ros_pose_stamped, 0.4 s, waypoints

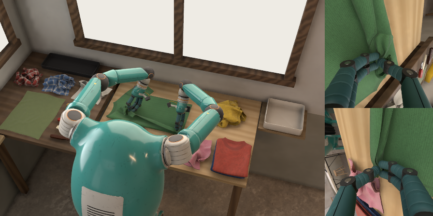R 434 -135 788, -64 1 -77, 77 0 -64, 0, tips 0 -6 142, 12 7 145, -12 7 144. L 485 154 795, -54 30 -79, -68 40 61, 0, tips 0 5 142, 12 -8 144, -12 -8 145. Base. Camera -800 -470 2407, 63 21 -75, 30 -95 -2
right_pose: {position: {x: 0.4341, y: -0.1351, z: 0.7880}, orientation: {x: -0.666, y: -0.664, z: 0.237, w: 0.244}}
right_gripper: {position: 0.0000}
right_thumb: {thumb_x: 0.0000, thumb_y: -0.0057, thumb_z: 0.1424}
right_index: {index_x: 0.0115, index_y: 0.0074, index_z: 0.1446}
right_middle: {middle_x: -0.0115, middle_y: 0.0071, middle_z: 0.1444}
left_pose: {position: {x: 0.4850, y: 0.1541, z: 0.7954}, orientation: {x: 0.473, y: -0.819, z: -0.280, w: 0.165}}
left_gripper: {position: 0.0000}
left_thumb: {thumb_x: 0.0000, thumb_y: 0.0051, thumb_z: 0.1420}
left_index: {index_x: 0.0115, index_y: -0.0076, index_z: 0.1444}
left_middle: {middle_x: -0.0115, middle_y: -0.0075, middle_z: 0.1447}
base: {forward: 0.0000, left: 0.0000, turn_left: 0.000}

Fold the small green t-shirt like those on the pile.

right_pose: {position: {x: 0.4330, y: -0.1354, z: 0.7894}, orientation: {x: -0.669, y: -0.667, z: 0.228, w: 0.234}}
right_thumb: {thumb_x: 0.0000, thumb_y: 0.0091, thumb_z: 0.1341}
right_index: {index_x: 0.0115, index_y: -0.0053, index_z: 0.1384}
right_middle: {middle_x: -0.0115, middle_y: -0.0053, middle_z: 0.1384}
left_pose: {position: {x: 0.4818, y: 0.1542, z: 0.7990}, orientation: {x: 0.491, y: -0.814, z: -0.266, w: 0.160}}
left_thumb: {thumb_x: 0.0000, thumb_y: -0.0097, thumb_z: 0.1337}
left_index: {index_x: 0.0115, index_y: 0.0052, index_z: 0.1384}
left_middle: {middle_x: -0.0115, middle_y: 0.0052, middle_z: 0.1387}
base: {forward: 0.0000, left: -0.0002, turn_left: 0.000}
